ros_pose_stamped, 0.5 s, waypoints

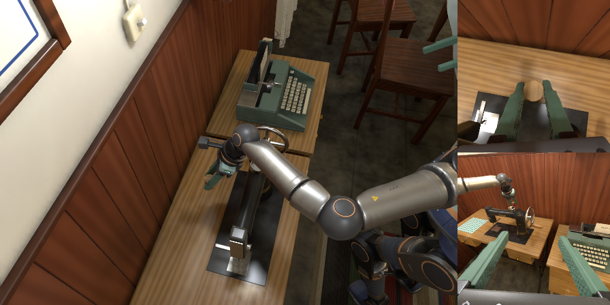R 334 12 423, 36 87 -33, 89 -42 -15, 80. L 434 668 191, 24 41 -88, 87 -50 0, 28. Camera -72 846 1061, 53 -26 -81, -48 -87 -4
right_pose: {position: {x: 0.3336, y: 0.0120, z: 0.4230}, orientation: {x: -0.711, y: -0.396, z: -0.455, w: 0.362}}
right_gripper: {position: 0.0800}
left_pose: {position: {x: 0.4336, y: 0.6680, z: 0.1906}, orientation: {x: -0.840, y: -0.484, z: -0.211, w: 0.122}}
left_gripper: {position: 0.0284}

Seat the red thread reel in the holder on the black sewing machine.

right_pose: {position: {x: 0.3337, y: 0.0117, z: 0.4229}, orientation: {x: -0.711, y: -0.396, z: -0.455, w: 0.361}}
left_pose: {position: {x: 0.4198, y: 0.5604, z: 0.2770}, orientation: {x: -0.908, y: -0.345, z: -0.223, w: 0.085}}
left_gripper: {position: 0.0000}
